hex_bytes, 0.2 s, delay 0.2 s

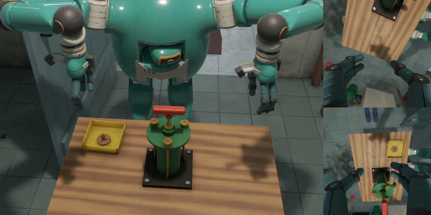R -221 717 838, 1 100 0, 7 0 100, 60, tips 0 -39 146, 12 38 146, -12 38 146. L 269 747 850, 1 100 0, -23 0 97, 60, tips 0 39 145, 12 -38 147, -12 -38 146. Base. Camera 1049, 0 67 74, 100 1 0

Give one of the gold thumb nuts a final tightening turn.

80D8067FE800800800864800800800800800800800800800800800800800800800869800800800800800800800800800800800800
